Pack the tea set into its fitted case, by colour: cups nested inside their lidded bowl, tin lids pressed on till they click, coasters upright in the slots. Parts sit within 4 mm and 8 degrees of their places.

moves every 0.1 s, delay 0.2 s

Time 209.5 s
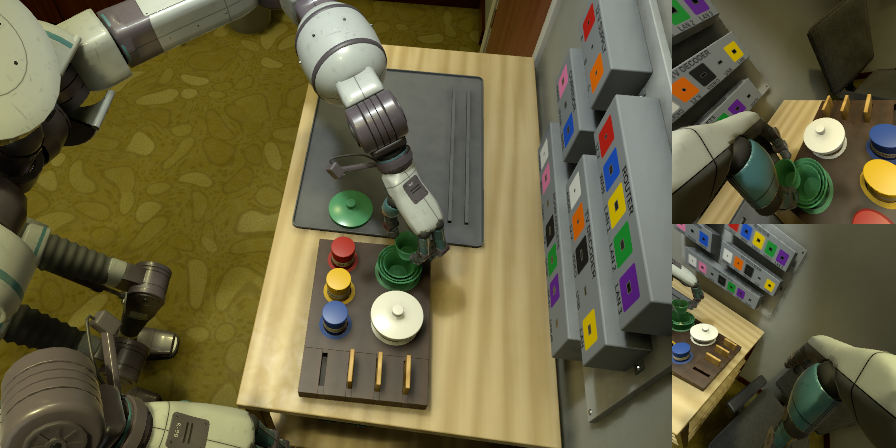C557 R468688287500600500599500487119t521486652i530630654m506630655e345658233 L535734389500600501429500571044t522476653i534414654m509411654e472677513

L500519500
L500509500
hold
hold
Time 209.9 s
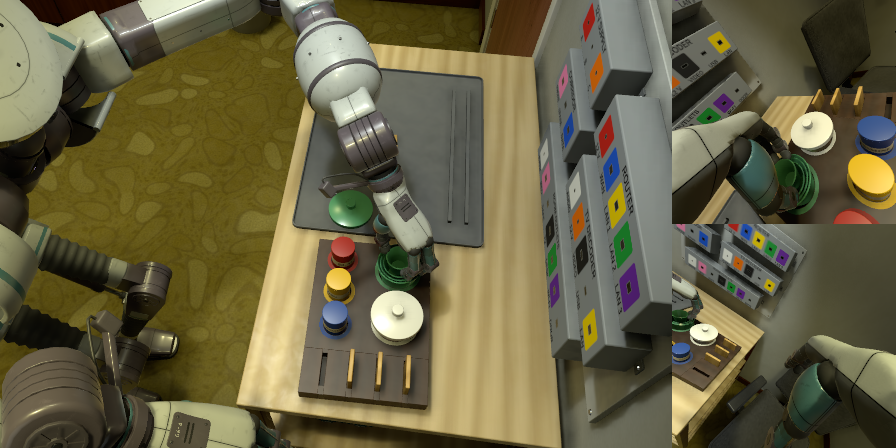C557 R468688287500600500599500487119t521486652i530630654m506630655e345659233 L532744386500600501429499571044t522476653i534414654m509411654e473681512

hold
Lt498508500i500496500m500496500
Lt498509500i500497500m501497500
Lm501497499
Lt498509500i499496500m500496500
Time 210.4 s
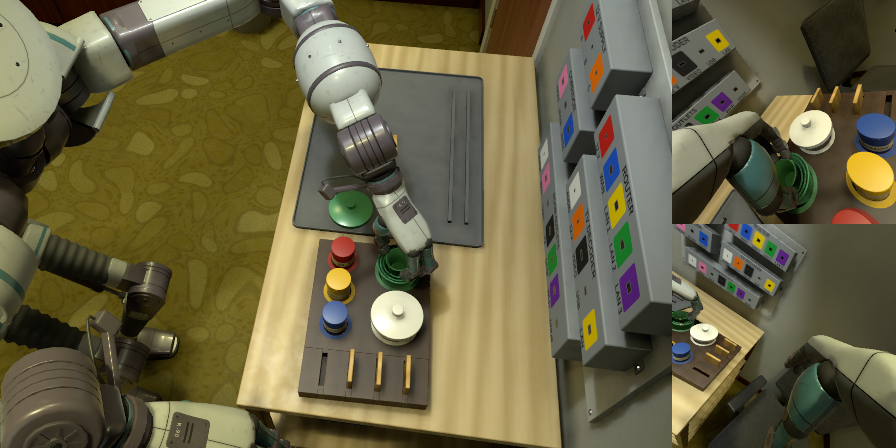C557 R468688287500600500599500487119t521486652i530630654m506630655e345659233 L532745386500600500429499571045t522477653i534414654m509410654e473681513

Lt499503499i499495500m498496500
Lt499500500i499494501m498495501
Lt500497500i498496501m498495501
Lm498497500
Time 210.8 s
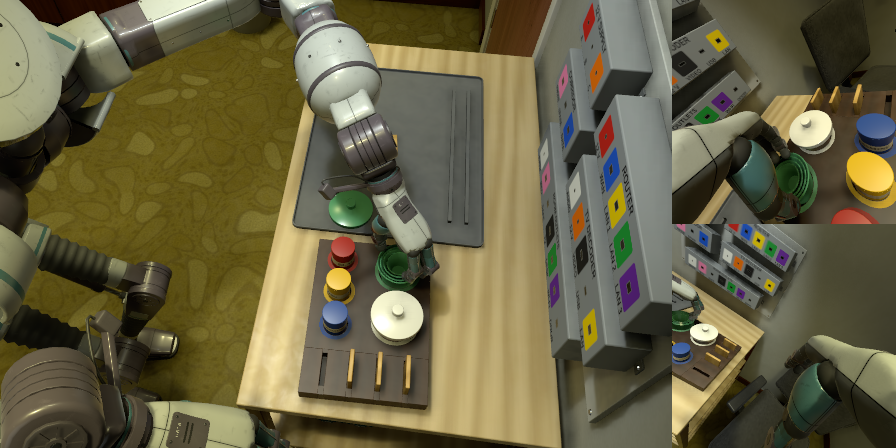C557 R468688287500600500599500487119t521486652i530630654m506630655e345659233 L532745387500600500429499571060t520488653i533408654m509405654e473681513

Li498499500m498498500
Li498500500
hold
Li499500500
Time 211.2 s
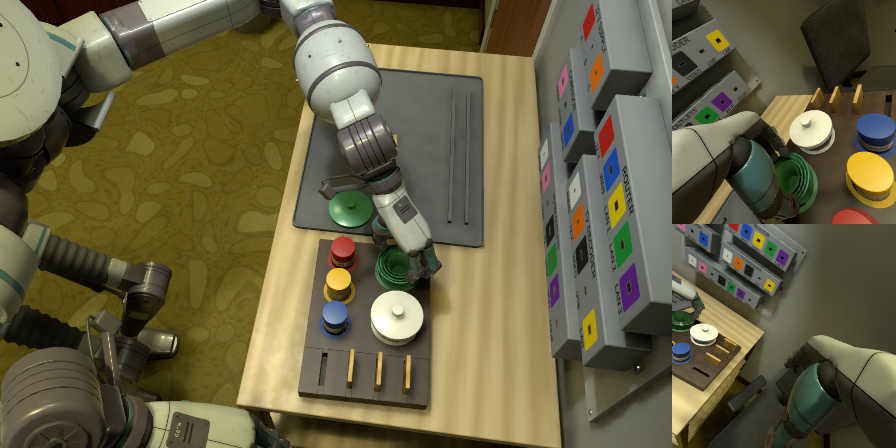C557 R468688287500600500599500487119t521486652i530630654m506630655e345659233 L532745387500600500429499571062t520485653i530404655m506401655e473681513

L500499500t502497500i504501500m503501500
L500493501t502494500i504504500m503505500
L498487503t502491500i503505500m503508500
L493488513t501489500i501506500m501511500
L487494524t500496500i500505500m500505500
L482500535t500497500m500504500e478501533
